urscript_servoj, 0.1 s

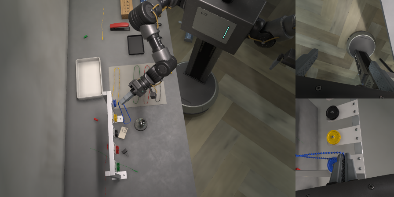R joints 118 3 -127 91 -79 -44 113, 731 -180 394, 90 -34 -26, 24 -10 97, 3. L joints 8 147 24 119 -79 64 134, 300 385 549, 0 0 -100, 0 -100 0, 110. Torso joints 774. Base. Camera 987 115 1412, -30 -18 -93, -52 85 0
servoj([2.0530, 0.0537, -2.2246, 1.5876, -1.3778, -0.7766, 1.9787]) # right
rq_move(248) # right
servoj([0.1440, 2.5588, 0.4255, 2.0698, -1.3842, 1.1103, 2.3415]) # left
rq_move(0) # left
set_torso([0.774])
set_base([0.000, 0.000, 0.0000])

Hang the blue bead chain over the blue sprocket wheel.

servoj([2.1167, 0.0553, -2.3259, 1.7141, -1.3621, -0.7497, 2.1023]) # right
rq_move(255) # right
servoj([0.1433, 2.5575, 0.4273, 2.0721, -1.3824, 1.1084, 2.3459]) # left
set_base([0.000, 0.000, -0.0001])
